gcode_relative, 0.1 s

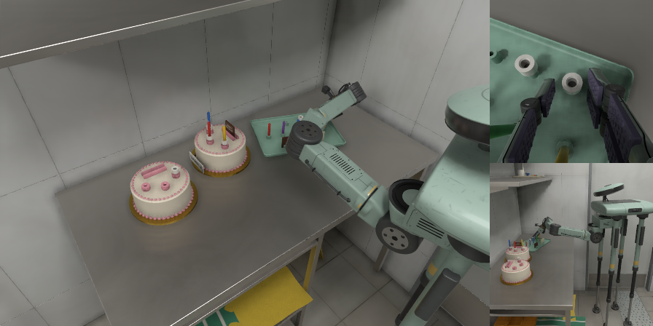R 747 -452 39, 64 -16 -75, -25 -97 0, 38. Base. Camera 174 712 897, 48 -57 -67, -77 -64 0

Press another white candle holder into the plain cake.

G91 G1 X0.0 Y0.0 Z0.0 A0.0 B0.0 C0.0 S0.4
